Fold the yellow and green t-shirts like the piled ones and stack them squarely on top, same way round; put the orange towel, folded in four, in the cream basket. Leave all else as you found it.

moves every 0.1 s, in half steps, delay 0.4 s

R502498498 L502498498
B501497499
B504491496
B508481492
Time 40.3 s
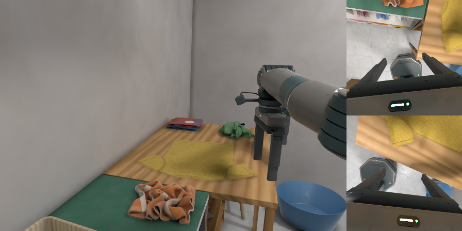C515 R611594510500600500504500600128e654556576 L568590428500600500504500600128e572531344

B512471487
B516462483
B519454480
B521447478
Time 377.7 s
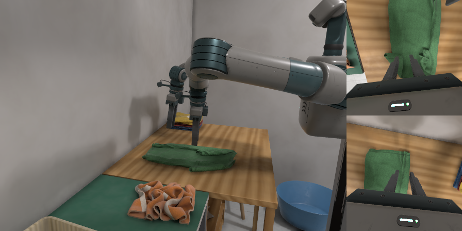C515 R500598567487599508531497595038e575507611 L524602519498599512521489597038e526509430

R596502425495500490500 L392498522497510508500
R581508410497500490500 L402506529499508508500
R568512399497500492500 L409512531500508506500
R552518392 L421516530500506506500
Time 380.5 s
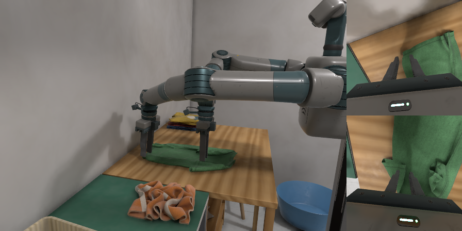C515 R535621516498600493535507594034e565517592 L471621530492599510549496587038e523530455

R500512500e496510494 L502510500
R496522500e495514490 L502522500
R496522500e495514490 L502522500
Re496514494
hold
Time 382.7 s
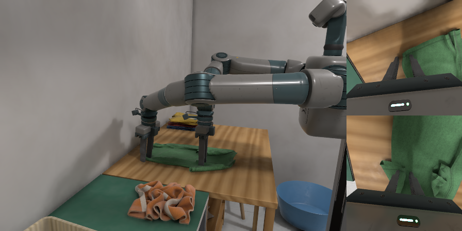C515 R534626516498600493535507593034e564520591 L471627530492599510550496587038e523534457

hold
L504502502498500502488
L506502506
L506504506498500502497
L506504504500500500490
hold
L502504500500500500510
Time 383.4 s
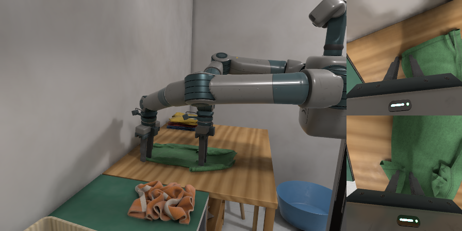C515 R534626516498600493535507593034e564520591 L471627531492599510550495587027e523534457

hold
hold
L504502500
hold
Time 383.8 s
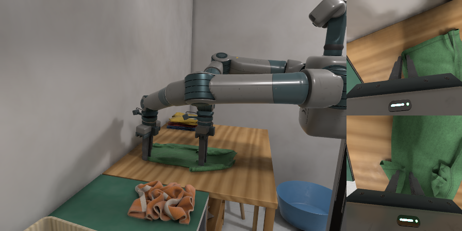C515 R534626516498600493535507593034e564520591 L471627532492599510550496587016e523534458

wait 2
L504502502498500500487
L506502506
L508504507
L506504504
hold
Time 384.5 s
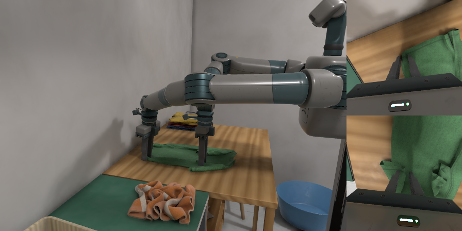C515 R534626516498600493535507593034e564520591 L471627531492599510550496587026e523534458

hold
hold
hold
L504504500500500500494
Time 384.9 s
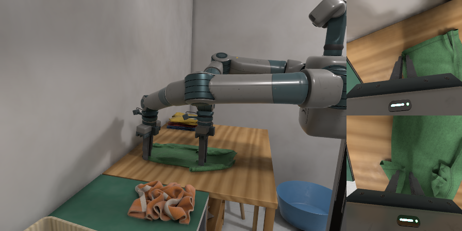C515 R534626516498600493535507593034e564520591 L471627532492599509550496587013e523534459

L506504502500500500494
L506504502
L504504502500500502495
hold
hold
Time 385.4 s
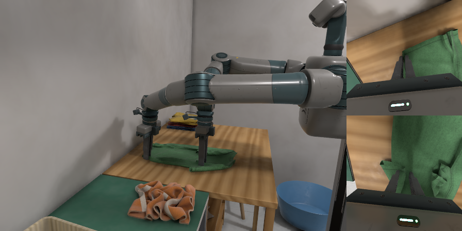C515 R534626516498600493535507593034e564520591 L472627533492599510550496587004e523534459

L504504500
hold
hold
R500498496500500500490
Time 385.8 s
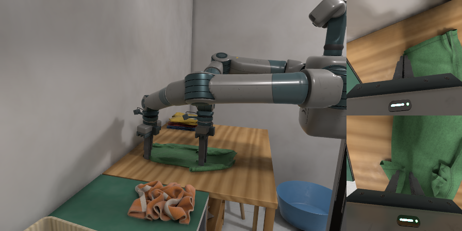C515 R534626516498600493535507593034e564520591 L472627533491599510550496587002e523534459

R498498494500500500490
R499498492500500500490
R500498496500500500490
R502498498500500500490
R502498500500500500504
hold
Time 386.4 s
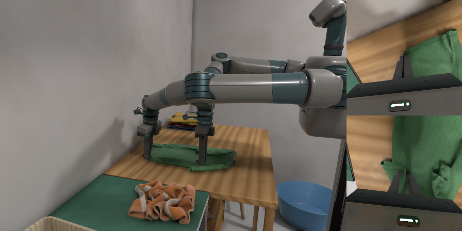C515 R534626515498600493535507593024e564520591 L472627533491599510550496587002e523534459

hold
hold
hold
R500500496500500500491
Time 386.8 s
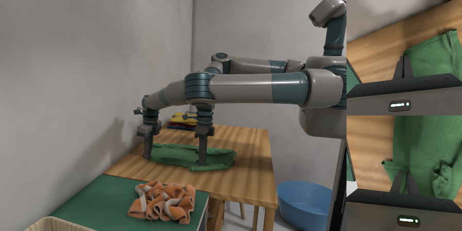C515 R534626515498600493535507593018e564521590 L472627533491599510550496587002e523534459

R500500494500500500491
R500498494500500500495
R500498496
hold
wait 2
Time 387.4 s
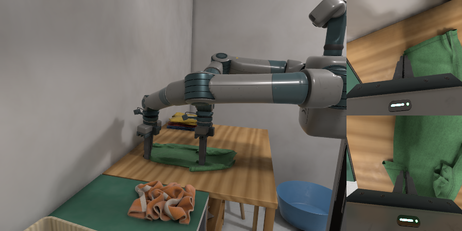C515 R534626515498600493535507593009e564521590 L472627533491599510550496587002e523534459

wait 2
R504488502498502502500 L504500500496498500500
R506478506498506502500 L504496502494496502500
R509462515496508502500 L506490506490494503500
R514452523494512502500 L507484511488492505500
R520450534494512502500 L509480517487492507500
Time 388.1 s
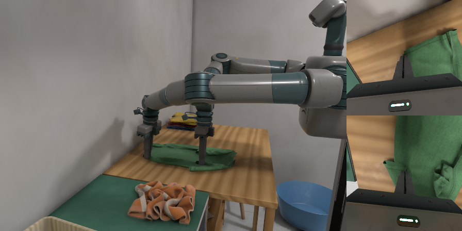C515 R533626514498600493535507593003e563521589 L472627533491599510550496587002e523534459

R527454540494512502500 L508478521487492507500
R529460544494510502500 L508478523487492507500
R530466548494510500500 L510482525489492507500
R532472551494510500500e533480565 L510486525489494507500
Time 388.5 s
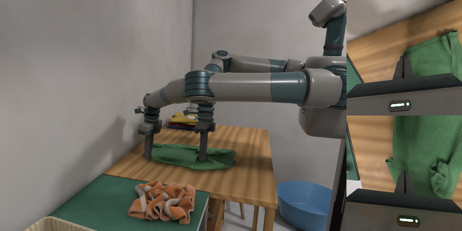C515 R534621516497600491538509592003e565518593 L472626534490599505548500588002e524533462

R534478553494510500500e535486567 L512488527489494507500
R536484553494510500500e537488567 L512490527489494507500
R536492555494510500500e537496565 L512494527491494507500
R536496555494510500500 L510496527491494507500
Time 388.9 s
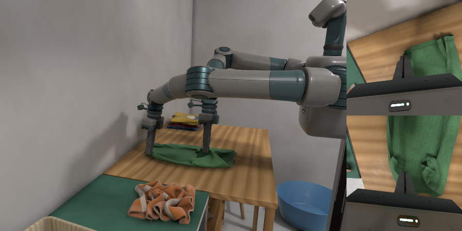C515 R539614523495599488545513589003e569513603 L474623538486599498543508590002e525530469

R534500557494510500500 L510498527489494507500
R534506555494510500500 L510502527489492509500
R534516553492510499500 L510506527489492509500
R531528546492512499500 L510512523487492511500
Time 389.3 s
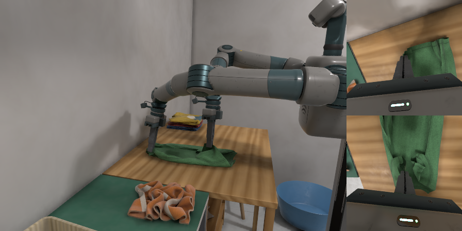C515 R544612532494599484549516585003e575510613 L475622542482598492540515591002e527529476

R525536538492514499500 L509516519487492511500
R520538528494512500500 L509516513487492509500
R513534517494510500500 L506514506491494509500
R507522509 L504508502494496506500
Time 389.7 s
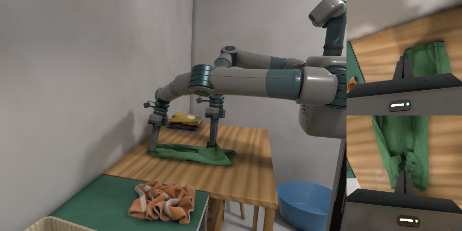C515 R549613541493598481554520582003e582511624 L476623547478597485535522591002e529530484

hold
R502504498
hold
hold
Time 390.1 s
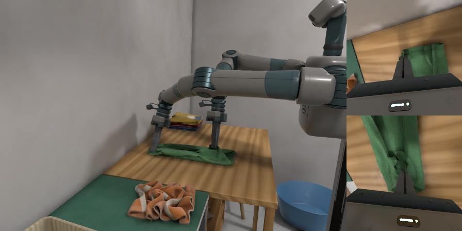C515 R552618546492597478559522578003e587516631 L477625549475594479531529591002e533533492

hold
hold
hold
R500498496
hold
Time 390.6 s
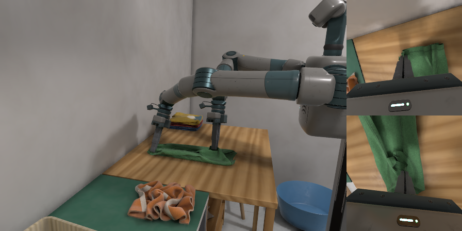C515 R552620546492597477560523577003e587518632 L477626549474594477529531591002e534533494

hold
R500498498
Re498496498
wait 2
R504500504 L502498498502500500500
R507500511 L502494500504500500500
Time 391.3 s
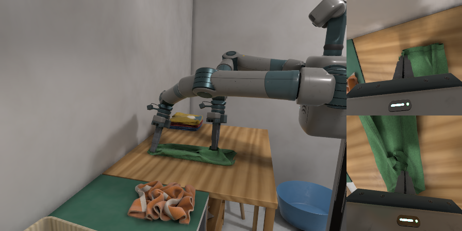C515 R552620546492597477560523577003e587518632 L477626549474594477529531591002e534533494

R507500513
hold
hold
R502498498500500498500
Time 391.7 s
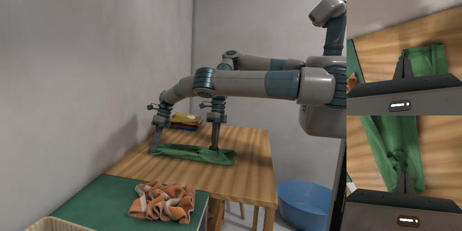C515 R552620546492597477560523577003e587517632 L477626549474594477529530591002e534533494

hold
hold
hold
hold
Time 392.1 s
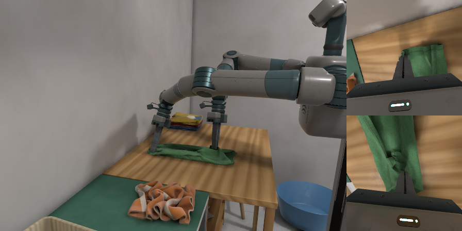C515 R553620548492597477560523577003e588517633 L477625550474594478529529591002e533532493

hold
hold
L502498494
hold
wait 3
